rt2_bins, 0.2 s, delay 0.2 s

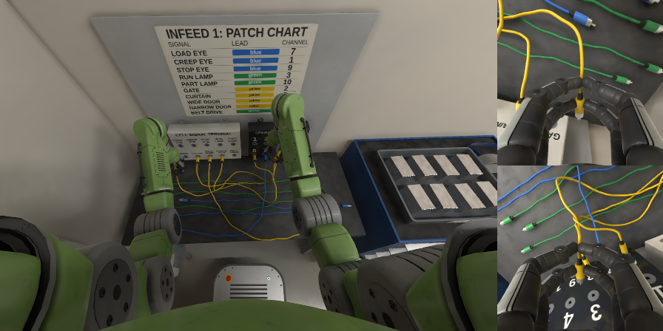R 540 -113 169, 0 0 -100, 36 93 0, 0, tips 19 -8 144, 18 4 143, -18 10 144, -18 -12 144. L 523 315 95, 0 0 -100, -33 94 0, 0, tips 19 8 144, 18 -4 143, -18 -11 145, -18 11 144. Base. Head 0 57. Camera 104 1 793, 54 0 -84, 0 -100 0

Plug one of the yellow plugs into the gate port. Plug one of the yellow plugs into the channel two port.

0 134 138 127 128 128 155 255 128 128 128 128 128 128 128 128 128 128 128 128 136 122 125 128 128 109 255 128 128 128 128 128 128 128 128 128 128 128 128 128 128 128 128 128
